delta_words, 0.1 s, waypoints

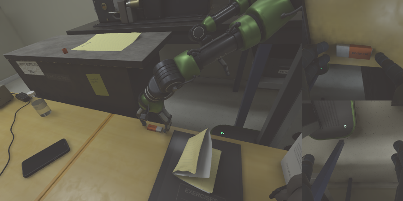R 286 424 745, 13 99 3, -90 10 43, 126, tips 0 -75 146, 12 74 147, -12 74 147. L -42 434 408, 0 100 0, -92 0 38, 76, tips 0 46 146, 12 -47 147, -12 -46 147. Camera 1219, -8 60 79, 99 13 0

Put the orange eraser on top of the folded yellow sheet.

R right 0 tipaway 0 L right 1 down 6 tipaway 0 open 1t500501500i500501500m500499500
